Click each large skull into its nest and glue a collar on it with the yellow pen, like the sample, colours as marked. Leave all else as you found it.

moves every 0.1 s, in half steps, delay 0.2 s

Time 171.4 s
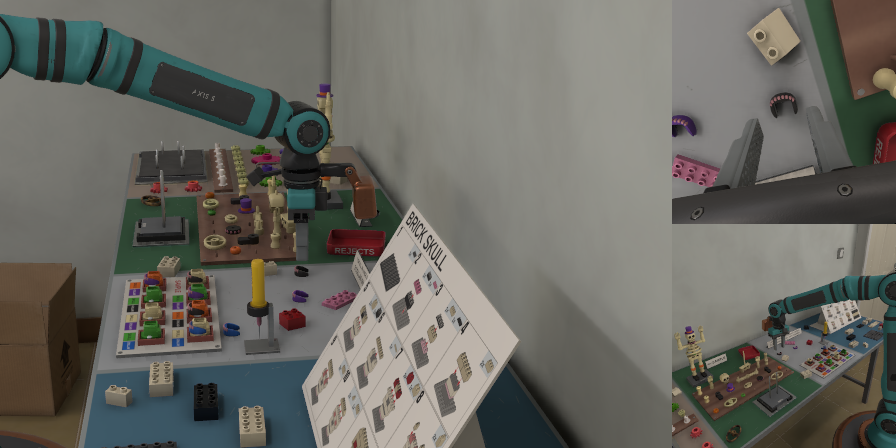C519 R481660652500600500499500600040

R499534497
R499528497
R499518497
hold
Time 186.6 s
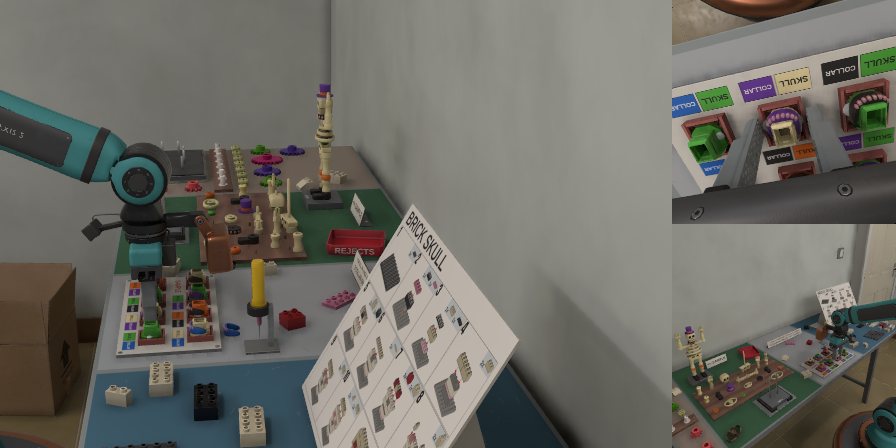C519 R421664597500600500485500599040

R511446497499500496500
R532424491500500492500
R566424483501502484500
R603446472503504476500
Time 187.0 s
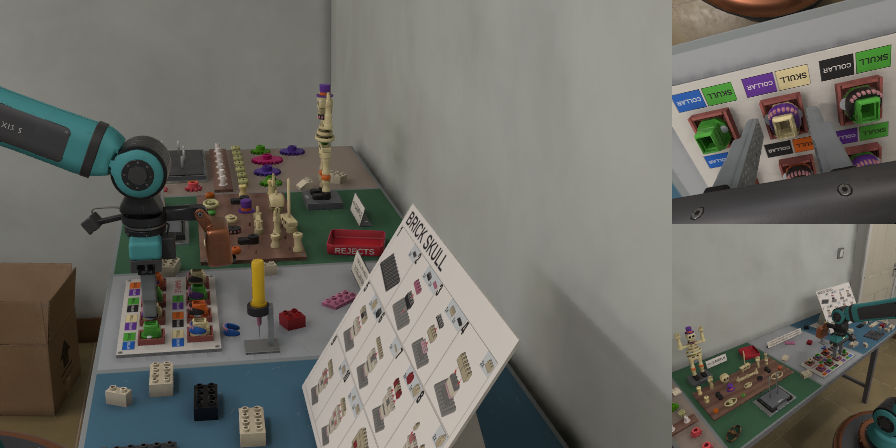C519 R422659597501600500485500599040

R626482466505506472500
R628516465505506472500
R608536469501504475500
R576544478501502484500
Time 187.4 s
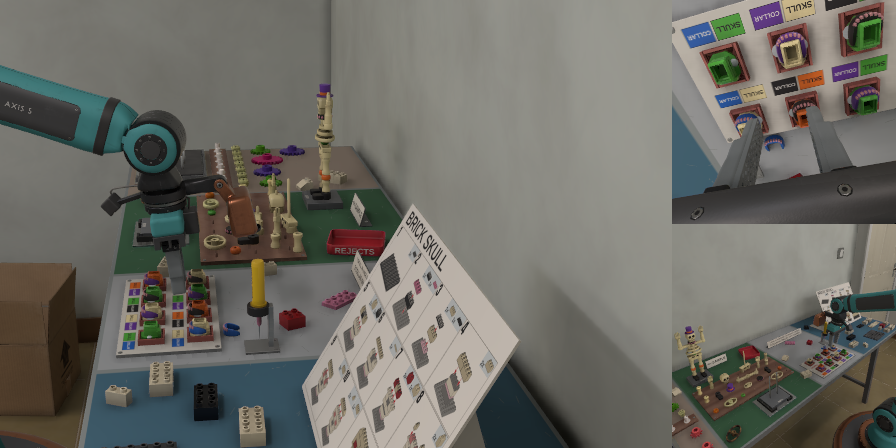C519 R440651593514599502487500599040

R544534487
R521520494
hold
hold
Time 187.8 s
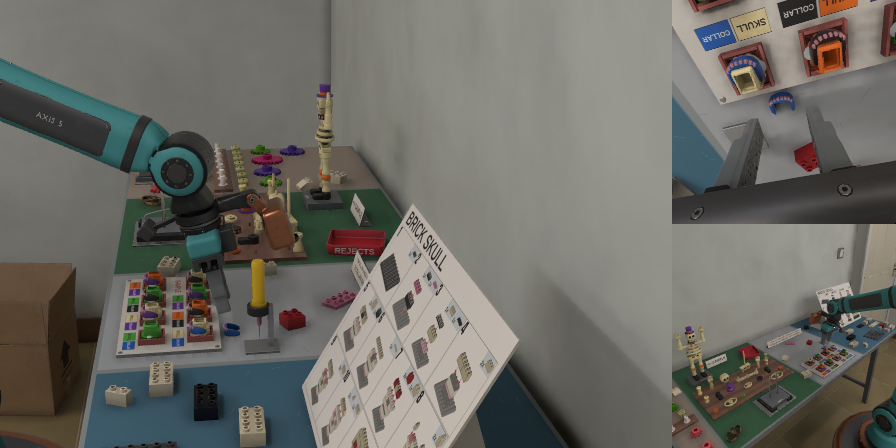C519 R453657589523597503489500599040

hold
R500510500
R504524501499502497500
R506534502
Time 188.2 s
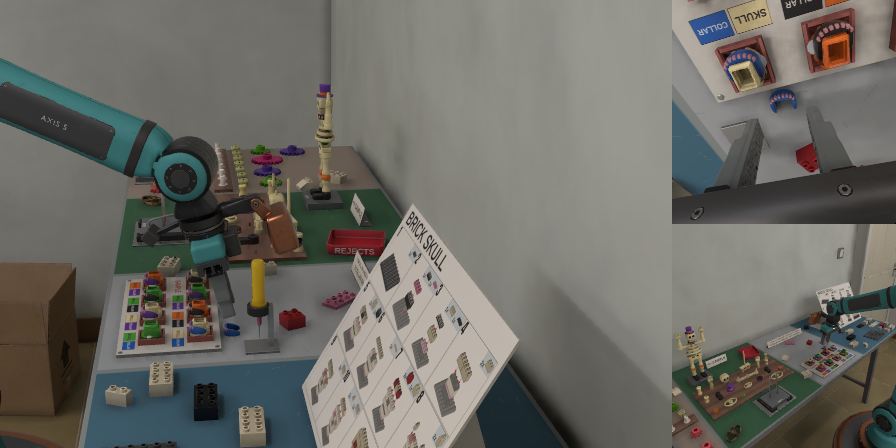C519 R454658589523597503489500599040

R508536502
R506532502
R506528502
R504518501
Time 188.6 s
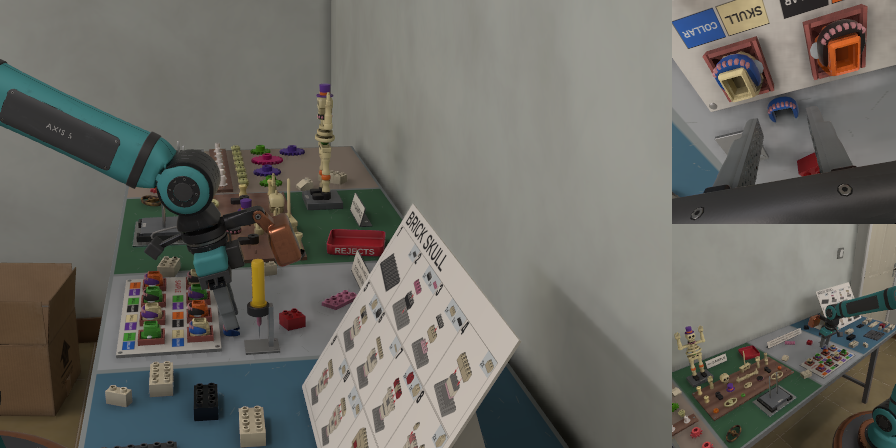C519 R455664589524597502490501599040

hold
R498500499
hold
R498498499
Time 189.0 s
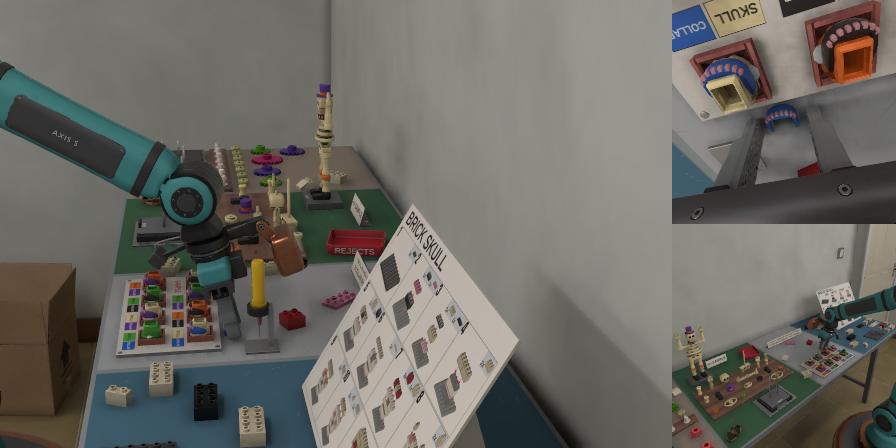C519 R456667589524597502489501599040

R498498499500502500497
R498498499500502500497
R498498499500500500497
R500498500500500500497
R500498500500500500497
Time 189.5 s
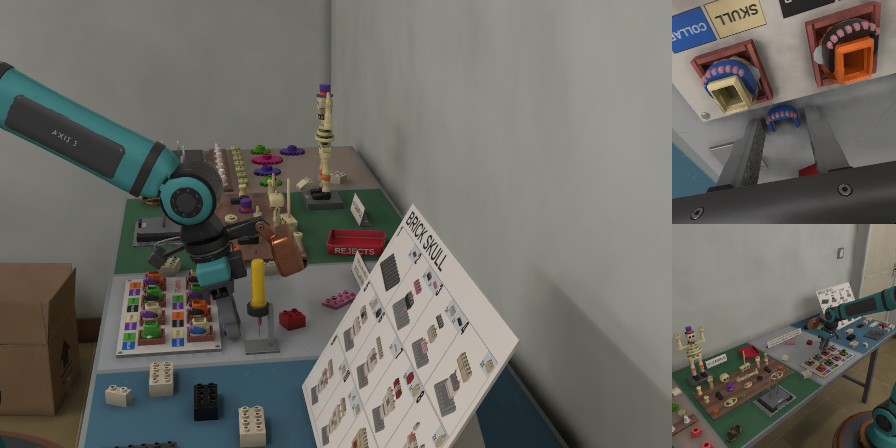C519 R456667589524597502490501600036

R500498500500500500497
R497498501500500500497
R497498501500500500497
R497498501500500500497
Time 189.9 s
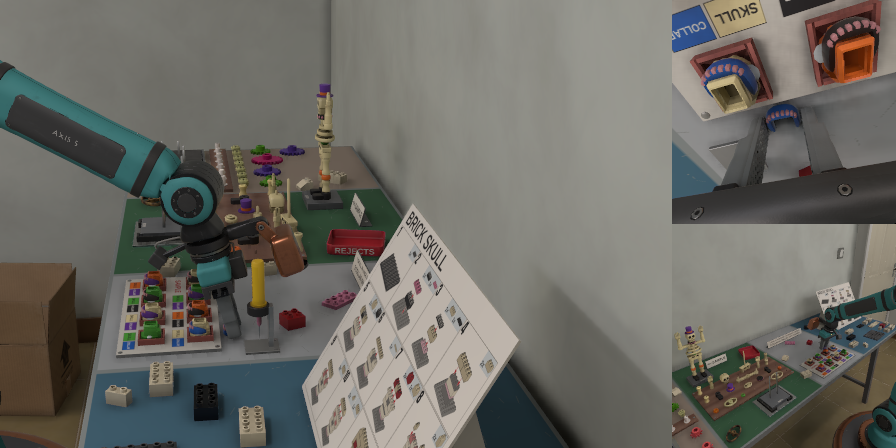C519 R456667589524597502490501600030

R498498499501500498497
hold
R498498499500500500497
R498494499500500500497
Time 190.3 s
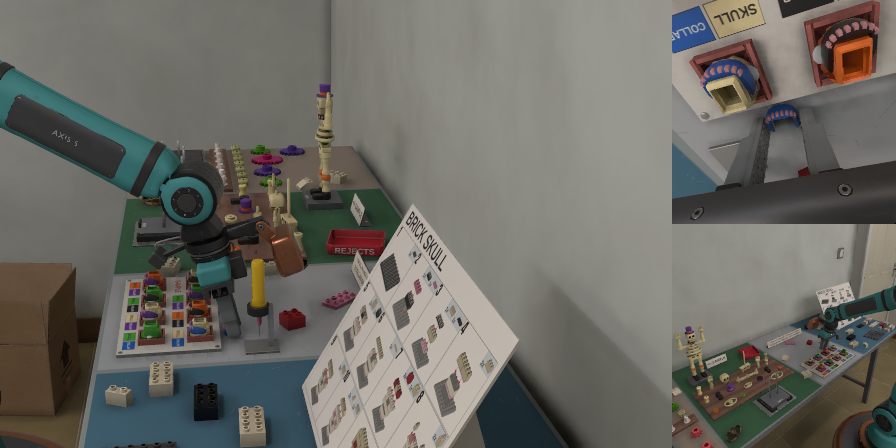C519 R456667589524597502490500600029

R500476500500500500497
R496454499500500500497
R484422497500498500497
R465402491500496500497
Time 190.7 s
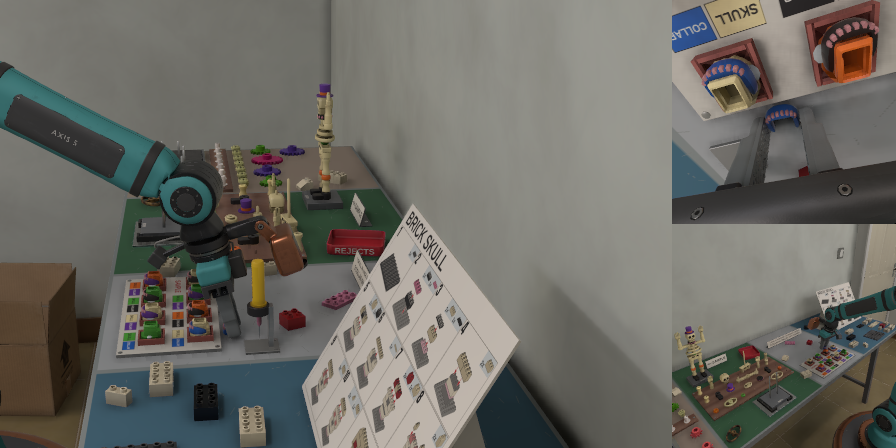C519 R456665589524597502490500600028

R427408479500496500497
R391436468500496500497
R369482463500494500497
R370520466500494500497
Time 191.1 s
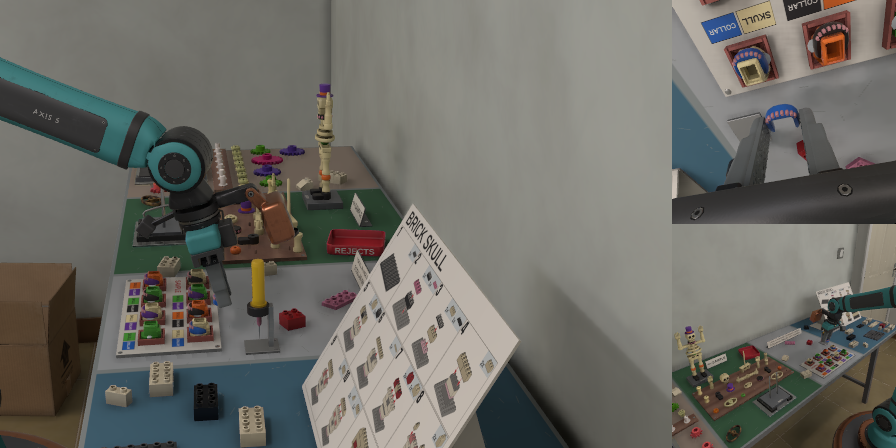C519 R448650587524597503488500599028

R398542472500496500497
R429544480499498502497
R462530488499498502497
R485514495499500502497
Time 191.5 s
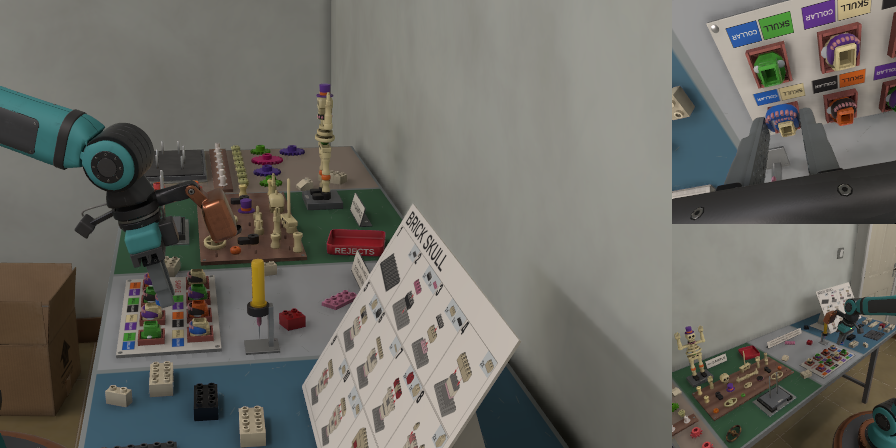C519 R428653581525597504485500599028

R496504499500500500497
R500498500500500500497
R500498500500500500497
hold
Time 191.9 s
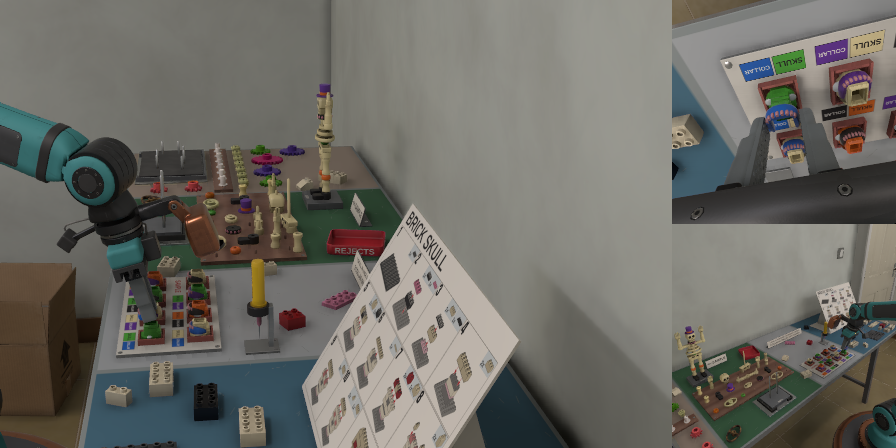C519 R425656580524597504485500599028

R498498499500500500497
R498498499500500500497
R498498499500500500497
R500498500500500500497
R500498500500500500497
R500500500500500500497
R498510499500500500497
R498520499500500500497
R498528499500500500497
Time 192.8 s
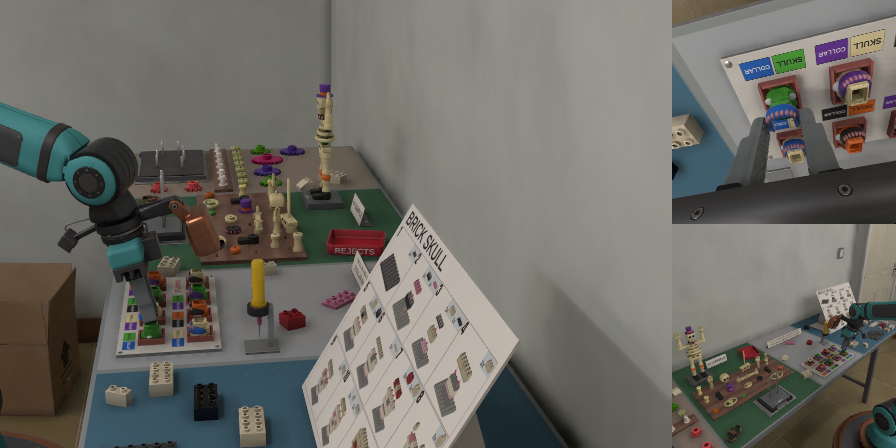C519 R425657580524597503485500599028

R498528499500500500497
R500526500500500500497
R500520500500502500497
R500512500500502500497
